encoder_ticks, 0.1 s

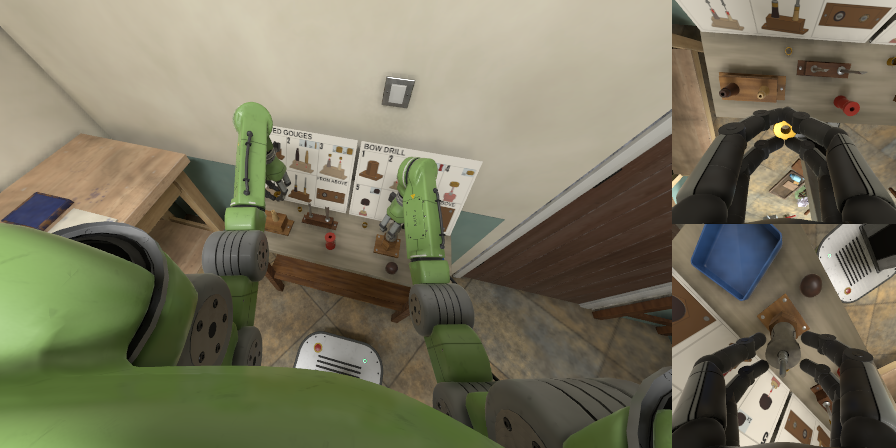R joints -14 -2 64 47 127 139 -3, 528 -83 149, 0 -1 -100, -81 59 0, 38, tips 18 -27 147, 18 27 147, -18 27 147, -18 -27 147. L joints 15 -9 94 26 58 -145 134, 509 315 235, -1 -1 -100, 2 -100 0, 0, tips 20 3 145, 18 -5 145, -18 -7 146, -18 9 146. Torso joints 789. Base. Camera 101 18 801, 51 13 -85, 24 -97 0
1883,2024,2771,2583,3488,3628,2017,38,18,-27,147,18,27,147,-18,27,147,-18,-27,147,2223,1950,3115,2346,2711,393,3571,0,20,3,145,18,-5,145,-18,-7,146,-18,9,146,789,0,0,2048

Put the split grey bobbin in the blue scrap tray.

1883,2023,2772,2584,3488,3628,2016,38,18,-27,147,18,26,147,-18,26,147,-18,-27,147,2240,1962,3105,2344,2707,394,3552,0,18,-2,143,18,2,142,-18,0,143,-18,-1,142,789,0,0,2048
